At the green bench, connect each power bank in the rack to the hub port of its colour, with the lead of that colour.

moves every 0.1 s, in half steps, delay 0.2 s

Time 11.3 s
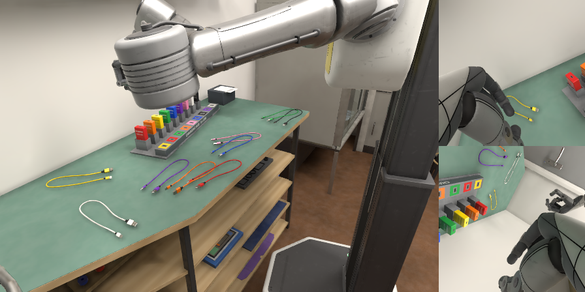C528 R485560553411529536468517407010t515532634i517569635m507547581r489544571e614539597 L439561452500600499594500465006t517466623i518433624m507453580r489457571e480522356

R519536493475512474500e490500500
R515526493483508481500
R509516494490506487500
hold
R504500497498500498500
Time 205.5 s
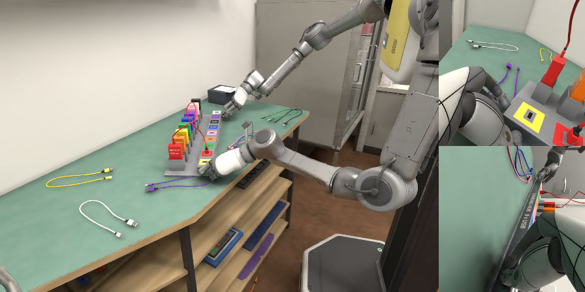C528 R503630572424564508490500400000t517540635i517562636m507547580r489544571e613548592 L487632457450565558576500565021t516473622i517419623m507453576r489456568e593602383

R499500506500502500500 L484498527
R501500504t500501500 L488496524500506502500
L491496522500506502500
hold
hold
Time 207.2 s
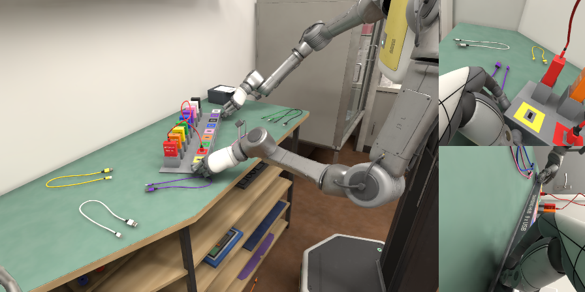C528 R502631574424564510488500401000t517539635i517562636m507547580r489544571e613548592 L482633461452564560578500562020t516472622i516419624m507453576r489456568e588601385

R499498508500504500500 L481496521502506502500
R498500511498506500500 L474496529502508502500
R494502513498506500500 L467494534500510502500
R492502513500506500500 L462494541500510502500t500493500
R492502515500506500500t500499500 L461494545500510502500e453486520
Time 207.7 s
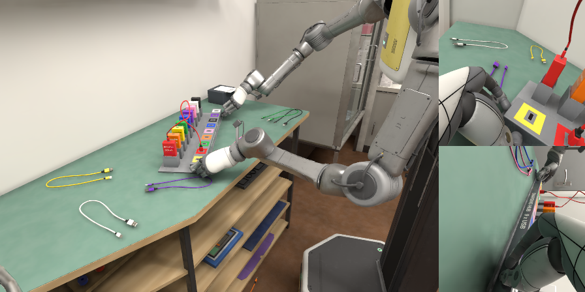C528 R502630576424564512485500401000t517540635i517562636m507547580r489544571e613549592 L480633462454565561579499561022t516475621i517422622m507453576r489456568e585600386

R493502517500506500500 L463494547500512502500t500494500e453484520
R494502515500506500500 L465494544500512502500
R494500515500506500500 L467494546500512502500m500500501
R494500515500506500500t500498500 L469494544500510500500
R496498515500506502500 L472494541500510500500
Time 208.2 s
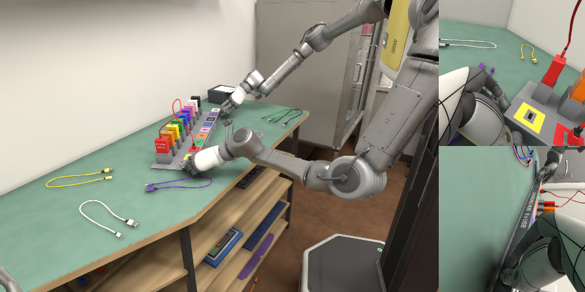C528 R501631579425564516479500402000t517541634i517562636m507547580r489544571e614549591 L473633466457565563582500557021t516474622i517420623m507453576r489456568e577597389

R496498513500506502500t500498500 L472494541502510502500
R496500513500504500500 L472494541502510502500
R496500513500504500500 L472494541500510500500
R496500513500506500500 L470494541500510500500e459480525
R496500513500506500500 L470494541500510502500e459478525
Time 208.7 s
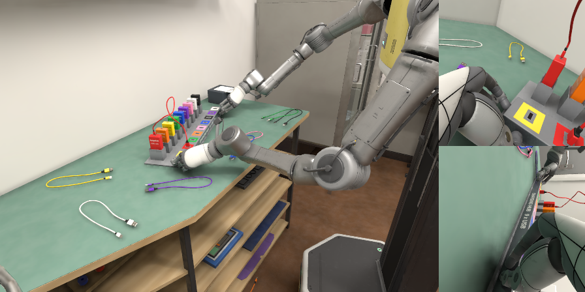C528 R499631583426564520474500404000t517539634i517562636m507547580r489544571e614550591 L464633472461564566586499552021t516474622i517420623m507453577r489456568e570595393

R496500513500506500500 L472494541500510502500e464478530
R494500513500506500500 L472494541500510500500
R494500513500506500500t500499501 L472494541502510500500
R494500513500506500500 L472494541502510502500
R496500513500506500500 L472494541500510502500
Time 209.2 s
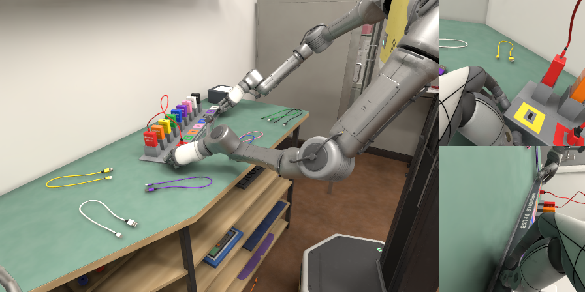C528 R498631586427564524468500405000t517539634i517562636m507547580r489544571e614551591 L457633478465565567588499547021t516474622i517420623m507453577r489456568e562590398

R494502511500506502500 L473494543500510502500
R494502511500506502500 L475494543500510502500
R492502513500504500500 L473492547500510502500
R492502513500504500500 L475492547500510502500
R494502511 L485492543
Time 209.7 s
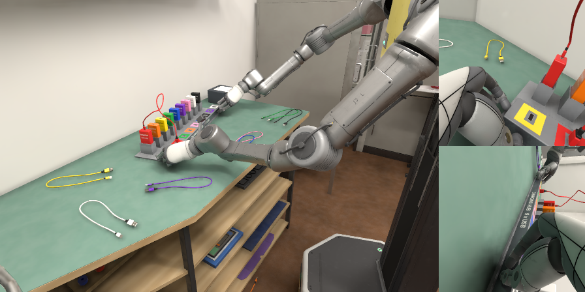C528 R497631588429564529463500407000t517540634i517562636m507547580r489544571e614552590 L450633482468564570591499542023t515477622i517422622m507453577r489456568e556586404

R493502509500502500500 L490492540
Rt499496501
R495502507
hold
Rt499496501
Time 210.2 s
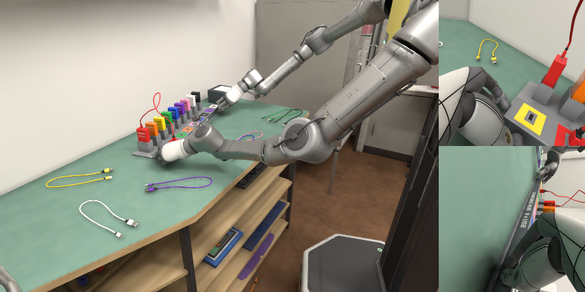C528 R497631590430564530460500408000t517541634i517561636m507547580r489544571e614552590 L447633485470565570592500540023t515477622i517422622m507453577r489456568e553583408

hold
hold
R500498500
R504496499t499494500i499504500 L505492515502504500500
R510494496t498490500i499507500 L508492509
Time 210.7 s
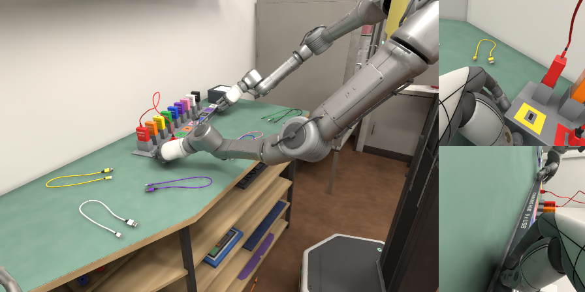C528 R496631591430564531460500408000t517539635i517562636m507547580r489544571e614552590 L446633486470565570592500539022t515476622i517422623m507453577r489456568e553583409

R519490491t498490500i499507500 L512492496
R528482483t500497500 L515492483t500495499i501510498
R531464477t501502499 L519490470t500497499e501506457
R525446469 L520486460500502500500t499503501i500501501m500500503r500500503
R518430463 L517474455
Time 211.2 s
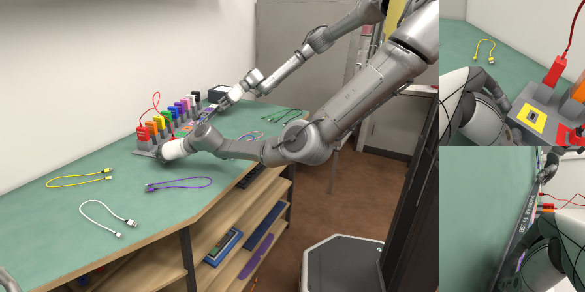C528 R500629590430564531460500408013t515528635i516568635m507547581r489544571e619551593 L447632485471564571592500538014t516470622i517425623m507453577r489456568e554584405

R507444470 L513476467
R502476486 Lt500501500i500499500r500500501
L502498498
hold
L502498498
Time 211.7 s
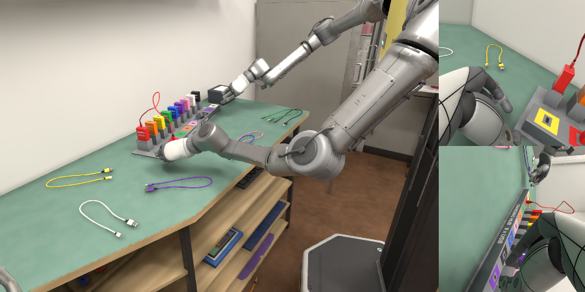C528 R503616583430564531460500408010t515532634i516569636m507547581r489544571e625544598 L451628477471564571593500538016t516472622i517426624m507453580r489456571e555585393

hold
R503494495 L503496495
R502482489 L505490491
R503464481 L507480483
R505434469 L513454467500502502500
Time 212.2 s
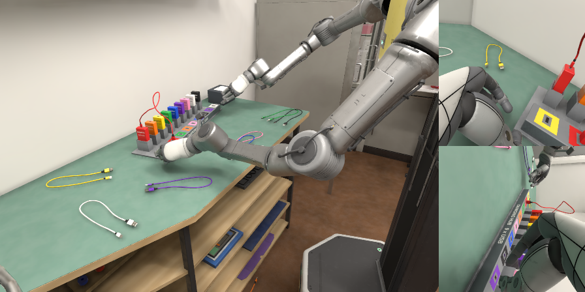C528 R503617583430564530461500408010t515532634i516569636m507547581r489544571e625544598 L451628477471564571593500538017t516472622i517426624m507453580r489457571e555585393

R505410459 L519428454
R505410457 L520414450e487474423
R504424465 L521412452e484468428
R502446475 L517418457e486470439
R501466484 L515432465e488472451
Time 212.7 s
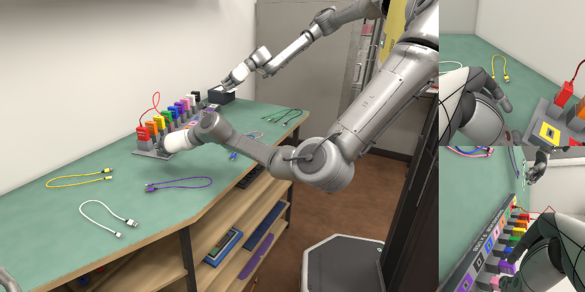C528 R504599575430564531460500408010t515532634i516569636m507547581r489544571e626532602 L455614468471564571593500537017t516472622i518426624m507453580r489457571e554583378

R501482492 L510450476
L507466483
L505484491
hold
L502498498
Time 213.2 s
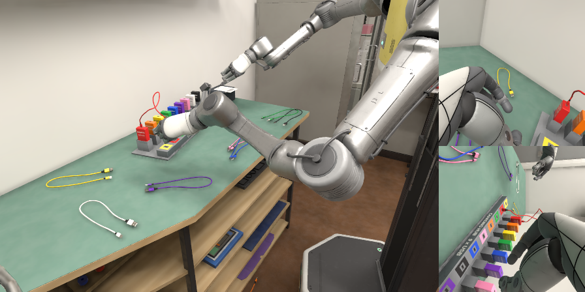C528 R504590571430564530460500408010t515532634i516569636m507547581r489544571e626526603 L458598460471564571593500537017t516472622i518426624m507453580r489457571e552577365

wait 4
R501498496
hold
hold
hold
R502496498 L502496498
hold
Re494500501 Le492504501
